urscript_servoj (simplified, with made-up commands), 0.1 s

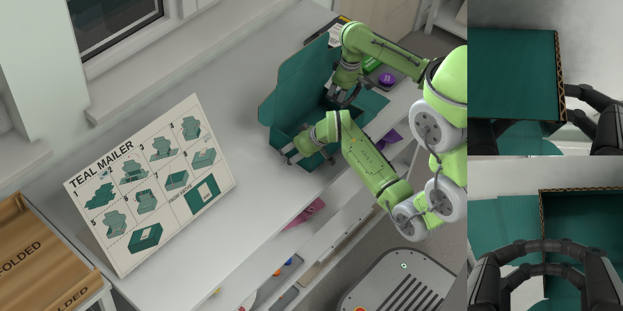R joints -13 -15 73 42 41 -122 -35, 497 -104 66, 3 0 -100, 1 100 0, 0, tips 18 -8 130, 18 3 129, -18 6 129, -18 -5 129. L joints -13 -29 38 93 16 -81 -53, 495 128 35, 56 -2 -83, 0 100 -2, 39, tips 18 26 130, 18 -29 133, -18 -24 129, -18 24 129. Torso joints 707. Base. Camera -204 1071 1370, 46 -46 -76, -71 -70 0
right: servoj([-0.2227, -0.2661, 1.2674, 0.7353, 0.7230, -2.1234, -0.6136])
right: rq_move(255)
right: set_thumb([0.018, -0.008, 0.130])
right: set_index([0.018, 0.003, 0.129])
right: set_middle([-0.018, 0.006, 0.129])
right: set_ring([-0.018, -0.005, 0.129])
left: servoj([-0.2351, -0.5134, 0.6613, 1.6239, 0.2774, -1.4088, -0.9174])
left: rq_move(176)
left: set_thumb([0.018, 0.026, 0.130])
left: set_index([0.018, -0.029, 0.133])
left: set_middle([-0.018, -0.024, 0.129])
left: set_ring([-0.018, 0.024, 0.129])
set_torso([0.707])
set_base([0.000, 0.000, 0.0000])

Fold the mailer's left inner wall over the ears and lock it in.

right: servoj([-0.2225, -0.2666, 1.2683, 0.7356, 0.7217, -2.1218, -0.6156])
right: set_thumb([0.018, -0.003, 0.128])
right: set_index([0.018, -0.004, 0.126])
right: set_middle([-0.018, -0.004, 0.126])
right: set_ring([-0.018, 0.004, 0.125])
left: servoj([-0.2332, -0.5140, 0.6626, 1.6253, 0.2800, -1.4116, -0.9202])
left: rq_move(204)
left: set_thumb([0.018, 0.022, 0.129])
left: set_index([0.018, -0.020, 0.127])
left: set_middle([-0.018, -0.018, 0.128])
left: set_ring([-0.018, 0.018, 0.128])
set_base([0.000, 0.000, 0.0002])
